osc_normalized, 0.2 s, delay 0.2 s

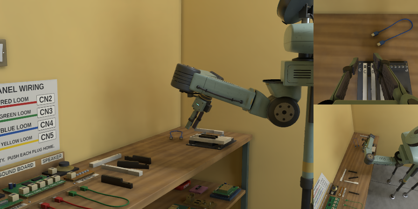R 614 -367 98, 45 -14 -88, -29 -96 0, 40. Base. Camera 315 1402 440, 25 -96 -14, -97 -26 0

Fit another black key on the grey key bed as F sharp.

[0.131, 0.319, 0.001, -0.033, -0.094, -0.003, 0.34, 0.000, 0.000, 0.000]
